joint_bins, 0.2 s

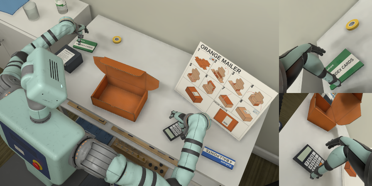R joints 26 59 -2 97 120 -97 -22, 484 -342 821, 1 1 -100, 38 92 2, 81, tips 13 -10 103, 17 89 104, 3 89 105. L joints 48 52 -18 78 61 -82 55, 651 402 821, 1 1 -100, -97 -26 -2, 81, tips 13 11 103, 18 -89 104, 3 -89 106. Torso joints 178. Base. Camera -102 -537 1989, 45 32 -84, 58 -81 0

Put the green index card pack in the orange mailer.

128 128 128 128 128 128 128 255 128 128 128 128 128 128 128 128 128 126 124 126 122 121 138 124 255 128 128 128 128 128 128 128 128 128 128 128 128 128
